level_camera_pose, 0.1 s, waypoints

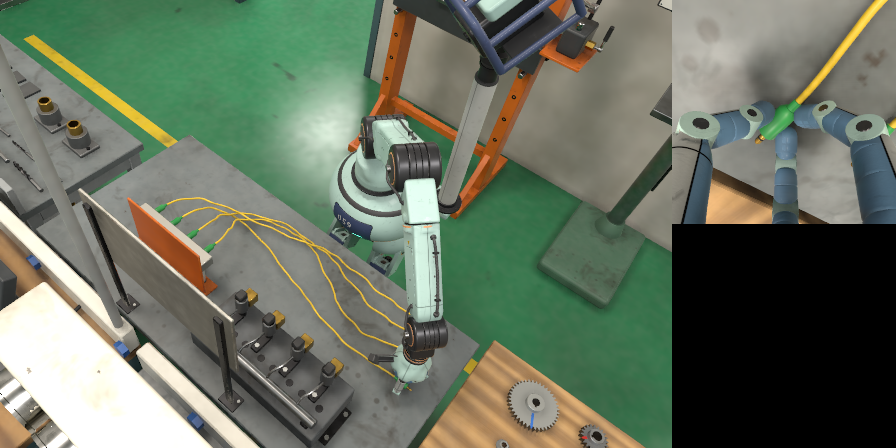R 289 1253 519, 0 100 -1, 49 1 87, 14, tips 0 -17 146, 12 10 145, -9 8 144. Base. Camera 2117, 8 78 62, 100 -10 0
R572813380500600499549501587014t500500500i500500500m500500500 B500500500

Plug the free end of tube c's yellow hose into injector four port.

R572814380500600499550501587000t500513494i490488492m504494497
